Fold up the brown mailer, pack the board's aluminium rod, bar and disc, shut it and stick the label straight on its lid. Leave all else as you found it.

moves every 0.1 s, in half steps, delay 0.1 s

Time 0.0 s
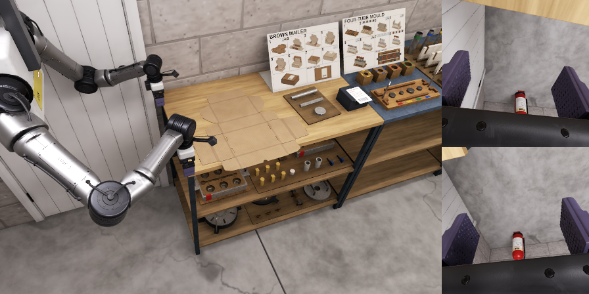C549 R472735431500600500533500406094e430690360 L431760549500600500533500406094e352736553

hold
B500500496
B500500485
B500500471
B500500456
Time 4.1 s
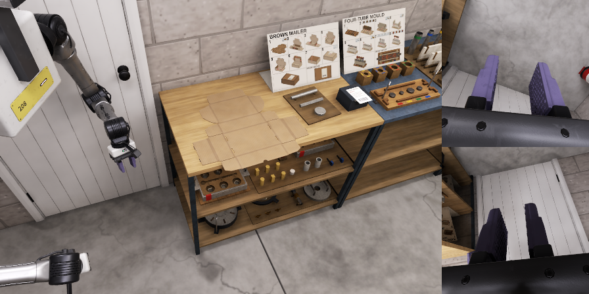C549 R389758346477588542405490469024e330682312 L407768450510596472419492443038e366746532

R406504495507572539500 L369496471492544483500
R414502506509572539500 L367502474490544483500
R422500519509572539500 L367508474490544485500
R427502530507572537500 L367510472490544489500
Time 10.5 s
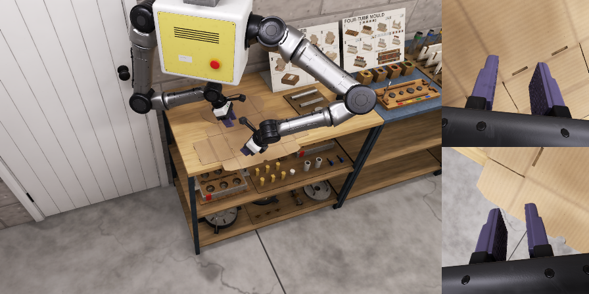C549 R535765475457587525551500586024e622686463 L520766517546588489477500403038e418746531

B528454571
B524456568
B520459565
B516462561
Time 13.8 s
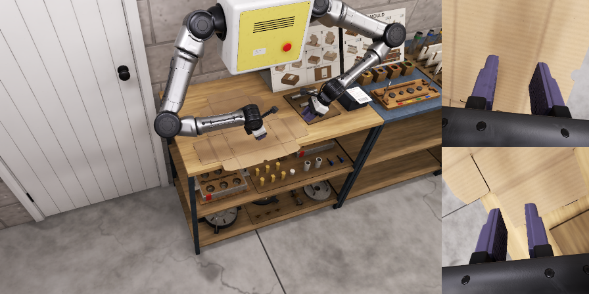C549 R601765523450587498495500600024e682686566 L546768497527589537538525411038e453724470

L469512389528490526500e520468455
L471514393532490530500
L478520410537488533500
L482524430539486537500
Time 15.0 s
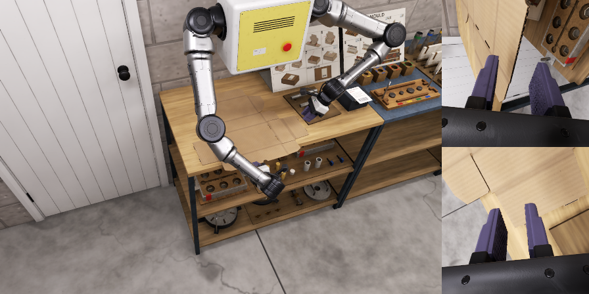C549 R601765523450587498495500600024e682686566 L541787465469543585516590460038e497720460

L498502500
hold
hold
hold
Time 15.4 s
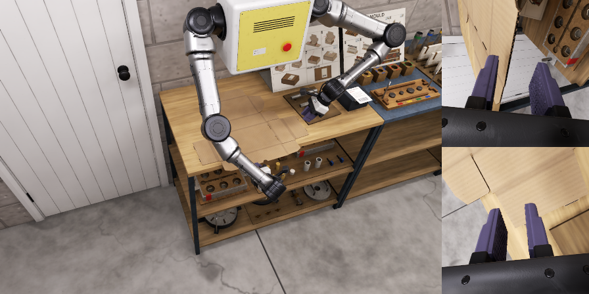C549 R601765523450587498495500600024e682686566 L541788466468542585515591461038e499721461

L493512519
L487522536
L484518543
L485506538
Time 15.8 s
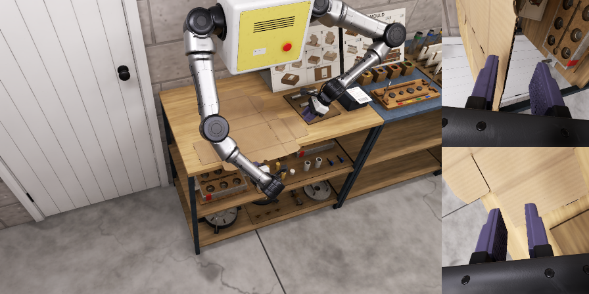C549 R601765523450587498495500600024e682686566 L540791470468542585515591460038e497722462

L486500534
L486500534
L486500534
L488498532500500502462
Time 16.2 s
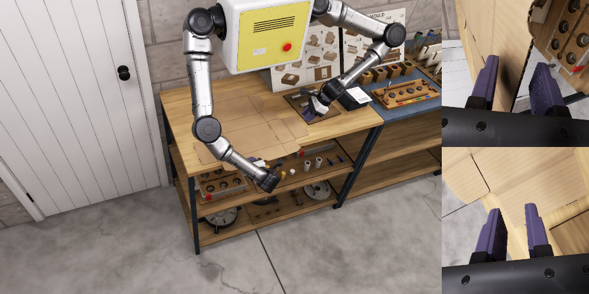C549 R601765523450587498495500600024e682686566 L537791478468543585515590460038e490724463

L493488519
L499480506
L499474496
L500476498e490488485
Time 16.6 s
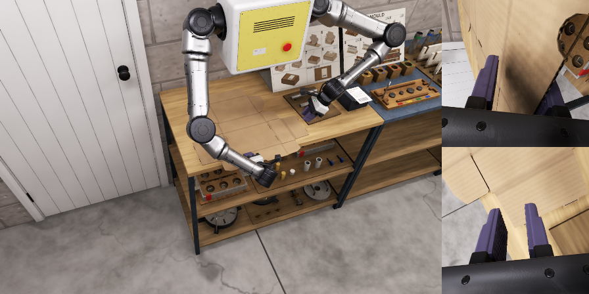C549 R601765523450587498495500600024e682686566 L535789482468542585514591460038e485725463

L500484500e494490487
L500494498498500498500
L497496496483504492500
L495494491466510488500
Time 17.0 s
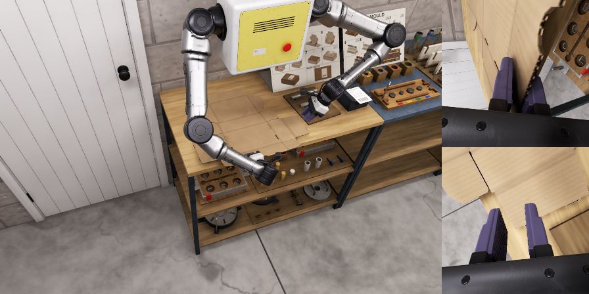C549 R601765523450587498495500600024e682686566 L535786482468543585515590460007e483723461

L492492489458514486500
L492492489456514486500
L493492493456512488500
L493492493454512488500
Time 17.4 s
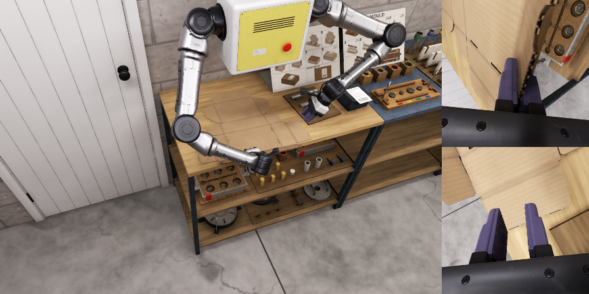C549 R601765523450587498495500600024e682686566 L533784480479566572518575436003e470718458

L493494495454514490500
R500502502 L493494495454514490500
R507512507 L495496495455512492500e461492507
R512524515 L495496497455512492500
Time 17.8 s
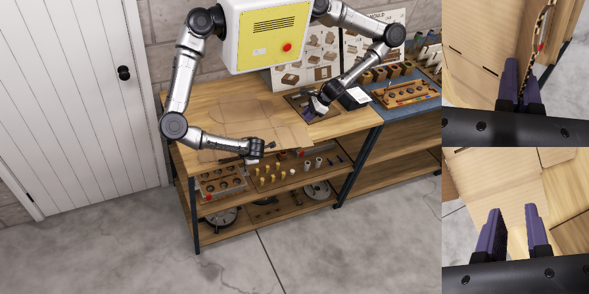C549 R601765523450587498495500600024e682686567 L532782479491587548516549414003e459714457

R515528518 L496498499455514494500
R514524516 L496500499455514494500
R509514509 L496500499455512496500
L498500498457510498500
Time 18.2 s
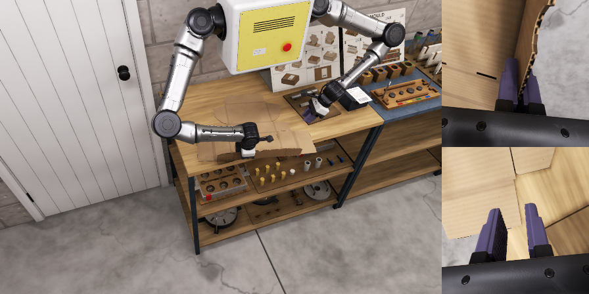C549 R604770526450587498495500600024e682686568 L531781479498598517509518402003e454714459

R500500500 L500500498473508498500
L500500498490504499500
hold
hold
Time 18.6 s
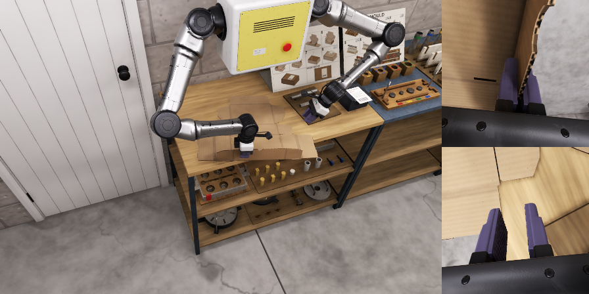C549 R604771526450587498495500600024e682686569 L531781479500600498504498400003e453715460

hold
hold
L500502498
L498504498498500500500
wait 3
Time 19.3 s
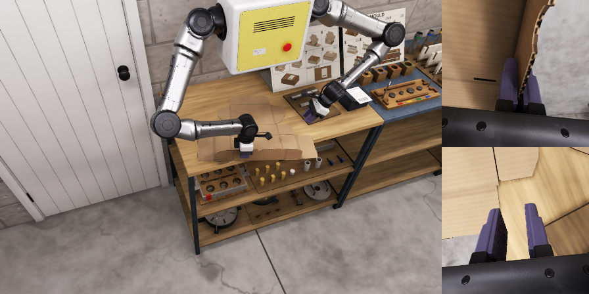C549 R604770526450587498495500600024e682686569 L530782478500600498504498400003e453715461

R500502500 L500502500
Re497496496 Le503496508
Re495490493 Le503488510
Re493486491 Le505480509
Re493486491 Le507478509
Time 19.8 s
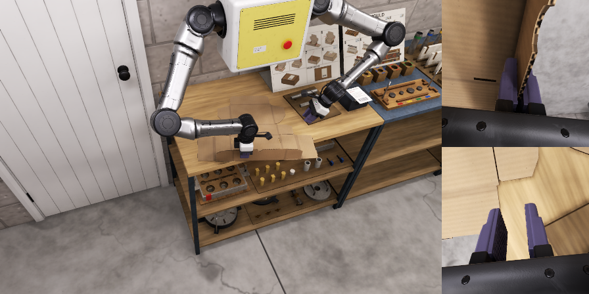C549 R604771526450587498495500600024e682685568 L530782478500600498504498400003e453714462

Re492484489 Le508476511
Re492482489 Le508476511
Re491484491 Le507476509
Re493486493 Le507478507
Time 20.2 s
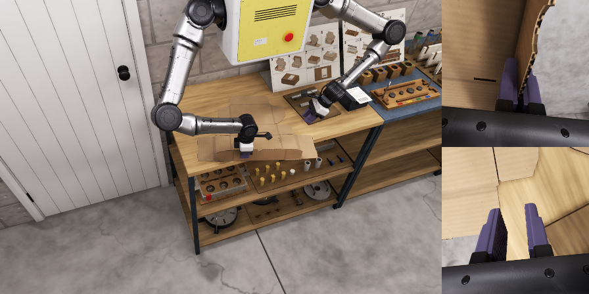C549 R604771526450587498496500600024e680681566 L530782478500600498504498400003e455709464

Re493488493 Le507484507
R500498500 L500500500
hold
R500498500
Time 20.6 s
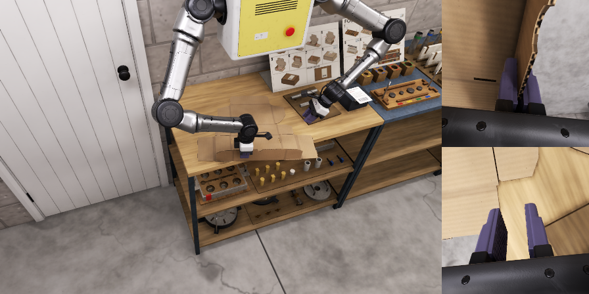C549 R604771526450587498495500600024e679679564 L530782478500600498504498400003e456705465

hold
hold
L498496500499500494500
R500504500 L498492500498500488500
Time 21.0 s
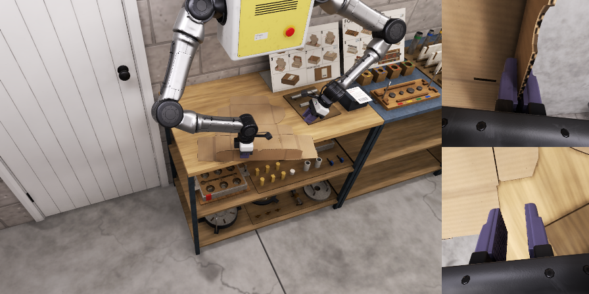C549 R604771526450587498495500600024e679679564 L530782478501600498504498400003e456705465

R500528502500502502500 L496490501498498486500
R498554502 L496490499500498486500
R488564502 L496492499500500484500
R478558503 L496492499498500484500
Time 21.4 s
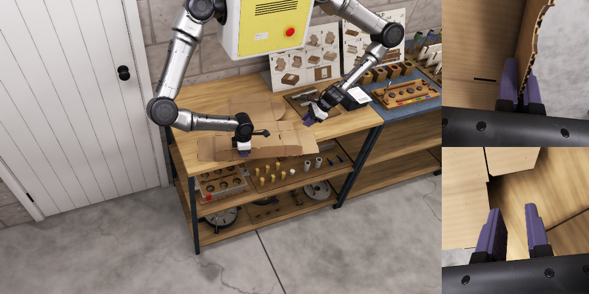C549 R604778527450586498496500600024e677682562 L529779478509600498504498400003e451703465

R466538505 L498496500498498488500
R460518501
R458506500
R459498497
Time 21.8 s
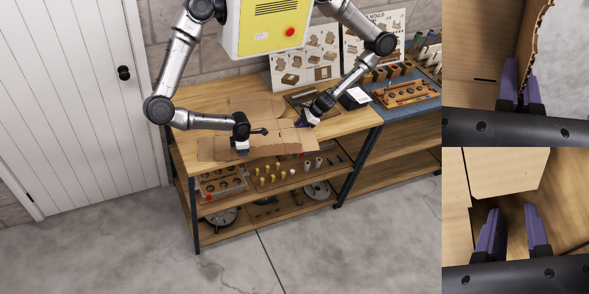C549 R596785527450586498496500600024e672690559 L529778478513599498504498400003e448702466

R469482498 L502506500498500498500
R480468499500500498506 L504508499499500504500
R480464501499500494500 L506510499499500506500
R470466500500500488500e487512512 L506508499499500506500
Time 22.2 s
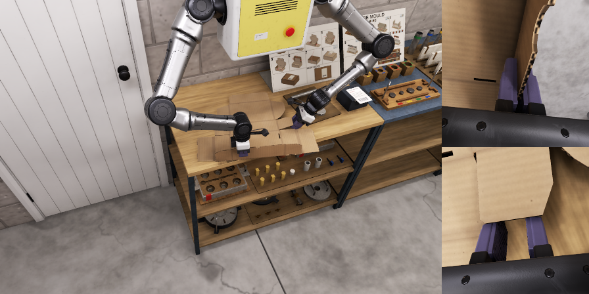C549 R591781527451587498496500600024e671693560 L529779478510599498504497400003e449703465

R456474500501500478500 L504508499499500508500
R450482501502500469500 L504508499497502508500
R443488498500500468500 L504508499497502508500
R439492498500500470500 L504506499499500508500
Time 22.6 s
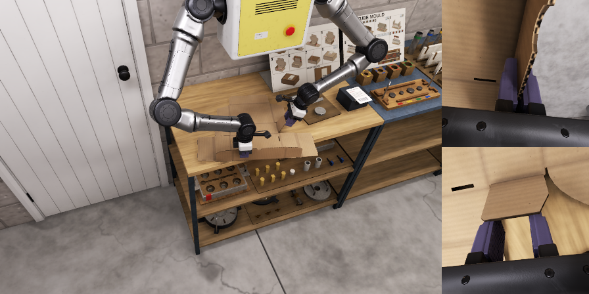C549 R581776527467594499496500600030e666698560 L530781478504600497505497400003e454704465

R437500498502500469500 L502504500499500506500
R439506498502500469500
R441518500502500469500 L498500500
R449528499502500471500
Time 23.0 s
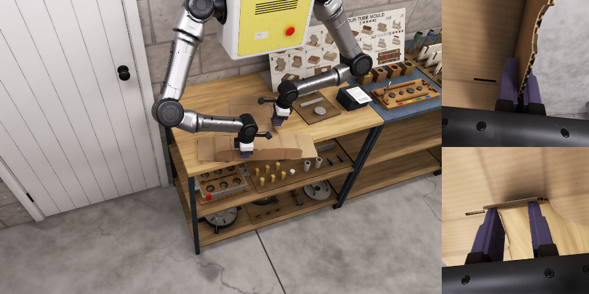C549 R568776526489599499496500600030e652711552 L531782478501600497505497400003e456705465

R462534499502500482500
R476534499
R486536500
R490532499498502500494
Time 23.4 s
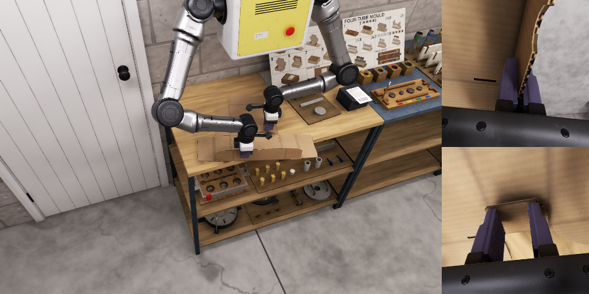C549 R561783526500600500496500600030e639719547 L530781478501600497505497400003e456704465

R502498500e501502508
R514460498500500502484
R523440491501500504500
R531432478499500508500
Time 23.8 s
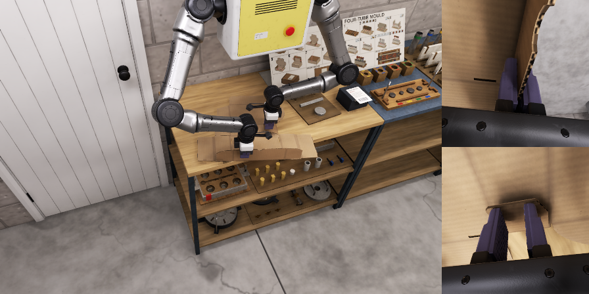C549 R562780526499600500496500600018e639719548 L530781478501600497505497400003e456705465

R540434454500500516500
R549442429499500524500
R556460408500500526500
R559476397499500524500e554446479
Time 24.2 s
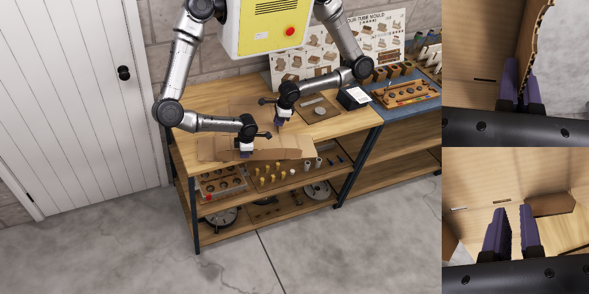C549 R571767514485599499496500600014e651710545 L531781478501600497505497400003e456705465

R555486388499500522500e537456475
R551494382499500520500e521464465
R546500379500500516500e506474455
R541510383500500512500e494484452
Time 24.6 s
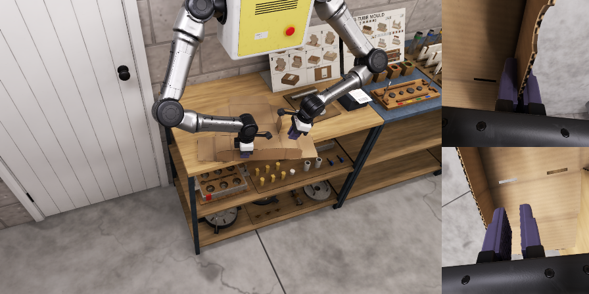C549 R583765490470595499496500600014e660700539 L531781478501600497505497400003e456705465

R529534405499500508500
R516558437
R502570486
R494566527
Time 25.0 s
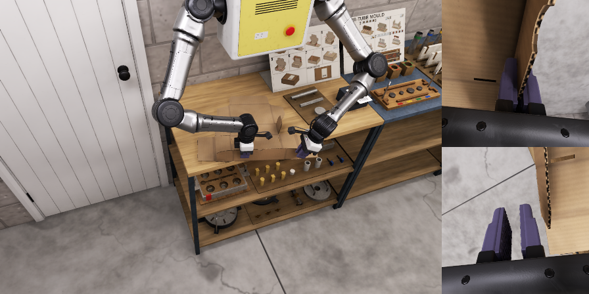C549 R588773472465594499497500600014e656700530 L531781478501600497505497400003e456704465

R492542558
R491514570
R482502573e512510547
R467502567e501518540
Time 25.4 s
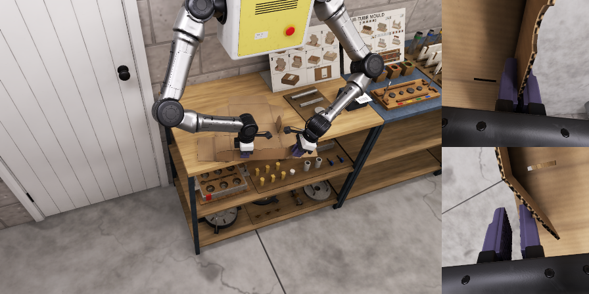C549 R587780483465594499496500600013e655703535 L531782479501600497506497400003e456704465

R449502553
R443500538500500500500
R438498517
R435500499
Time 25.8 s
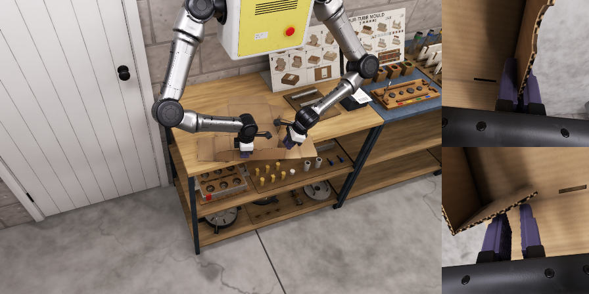C549 R576781493466594498496500600014e653707540 L530781479501600497506497400003e456705465

R439500484
R448500475
R467500466
R481496466500500500510e477506479
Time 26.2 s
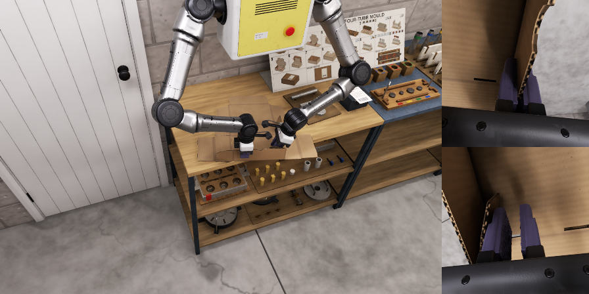C549 R564781490465594499496500600014e645711535 L530781478500600497505497400003e456705465

R495482493
R499464520
R499448520500500502500
R490440499501500504500
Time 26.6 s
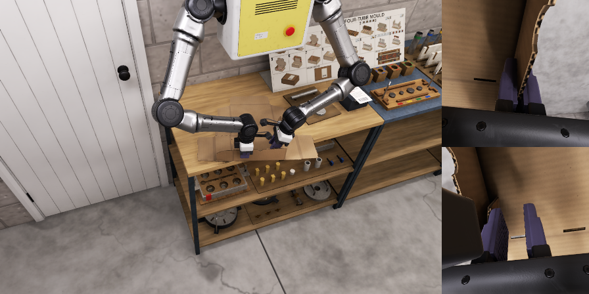C549 R563776490465594499496500600024e644711534 L531781478500600497504497400003e456705465

R476450473499500506500
R464470458499500506500
R459492451501500504500e461508465
R460512455501500504500
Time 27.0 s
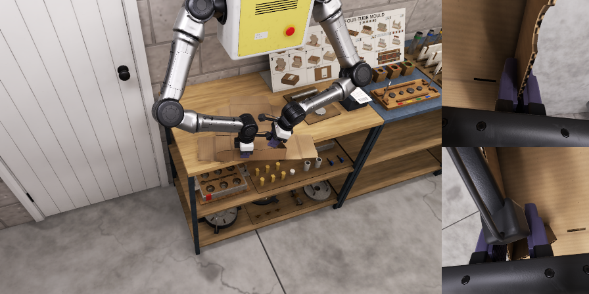C549 R557767484462592498496500600024e644710529 L531781478500600497504497400003e456705465

R466534472
R476550489500500500476
R486554500
R493550505
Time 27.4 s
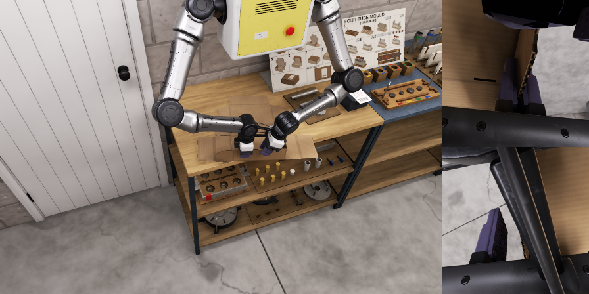C549 R551775479461592499496500600024e635713524 L531782478500600497504497400003e456705465

R497530505
hold
hold
hold
